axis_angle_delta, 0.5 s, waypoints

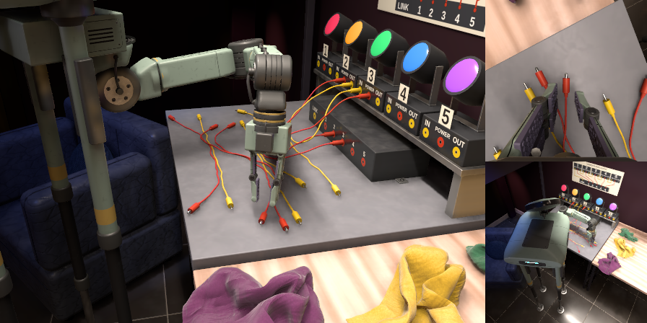R 333 -418 57, -15 -10 -98, -56 83 0, 26. Base. Camera -224 -979 516, 60 67 -44, 75 -66 0

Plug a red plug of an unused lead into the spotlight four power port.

position: 0.1 0.0 -3.0
base: 0.0 0.0 0.0
